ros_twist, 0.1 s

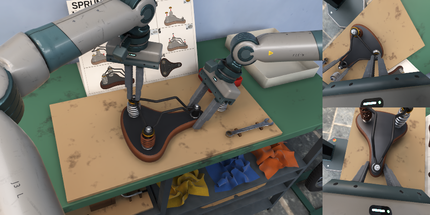R 578 -142 34, 0 42 -91, 100 0 0, 54. L 639 29 129, 0 0 -100, 52 86 0, 12. Base. Camera 109 207 676, 61 -31 -73, -38 -92 8

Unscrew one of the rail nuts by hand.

right_twist: {linear: {x: 0.000, y: 0.000, z: 0.000}, angular: {x: 0.00, y: 0.00, z: 0.00}}
right_gripper: {position: 0.044}
left_twist: {linear: {x: 0.000, y: 0.000, z: 0.000}, angular: {x: 0.01, y: 0.01, z: 2.01}}
left_gripper: {position: 0.000}
cmd_vel: {linear: {x: 0.000, y: 0.000}, angular: {z: 0.00}}
